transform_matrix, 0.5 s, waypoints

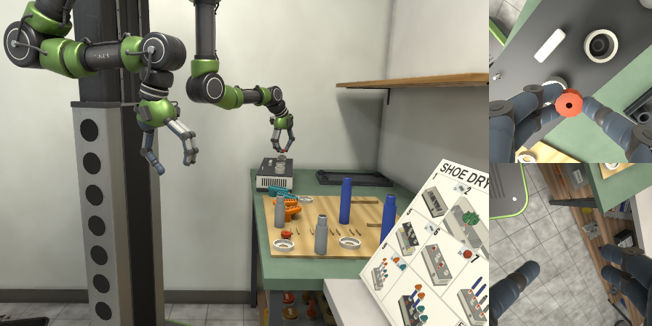R 199 -219 239, 37 0 -93, 93 0 37, 60, tips 0 -39 145, 12 38 146, -12 38 146. L 266 571 155, 1 0 -100, 64 77 0, 17, tips 0 18 145, 12 -15 146, -12 -17 146. Base. Camera 585 -866 396, -32 93 -21, 94 33 1
right matrix: 0.000 0.929 0.371 0.199 1.000 0.000 0.001 -0.219 0.001 0.371 -0.929 0.239; gripper: 0.060; thumb: 0.000 -0.039 0.145; index: 0.012 0.038 0.146; middle: -0.012 0.038 0.146
left matrix: -0.766 0.642 0.010 0.266 0.642 0.766 -0.004 0.571 -0.010 0.004 -1.000 0.155; gripper: 0.017; thumb: 0.000 0.018 0.145; index: 0.012 -0.015 0.146; middle: -0.012 -0.017 0.146
base: 0.000 0.000 0.000

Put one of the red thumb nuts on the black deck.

right matrix: 0.000 0.929 0.370 0.199 1.000 0.001 -0.001 -0.219 -0.001 0.370 -0.929 0.239; thumb: 0.000 -0.040 0.145; index: 0.012 0.037 0.146; middle: -0.012 0.037 0.146
left matrix: -0.912 0.410 0.006 0.184 0.410 0.912 0.006 0.655 -0.003 0.008 -1.000 0.124; gripper: 0.002; thumb: 0.000 0.011 0.142; index: 0.012 -0.008 0.144; middle: -0.012 -0.010 0.144
